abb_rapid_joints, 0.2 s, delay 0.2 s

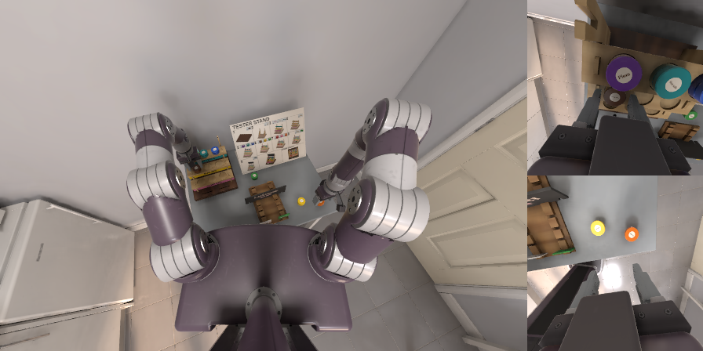R joints 17 19 44 114 3 3 -39, 309 -264 179, 0 0 -100, 34 -94 0, 62. L joints 21 58 18 70 0 34 -1, 510 359 144, 0 1 -100, 34 -94 0, 49. Torso joints 858. Base. Head 0 60. Camera 9 1 917, 50 0 -87, 0 -100 0
T_ROB_R: MoveAbsJ [17.0,19.2,44.2,113.6,2.6,2.7,-39.5], vmax, fine, tool0;
T_ROB_R: g_MoveTo 62.5;
T_ROB_L: MoveAbsJ [20.6,57.9,17.6,69.9,-0.4,34.3,-0.6], vmax, fine, tool0;
T_ROB_L: g_MoveTo 49.3;
Set_torso [858.0];
Set_base [0.0,0.0,0.0];
Set_head [0.0,60.0];

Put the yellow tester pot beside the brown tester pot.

T_ROB_R: MoveAbsJ [8.5,33.3,47.5,98.7,6.8,0.2,-35.1], vmax, fine, tool0;
T_ROB_L: MoveAbsJ [20.7,53.7,17.2,72.2,-0.4,36.7,-0.7], vmax, fine, tool0;
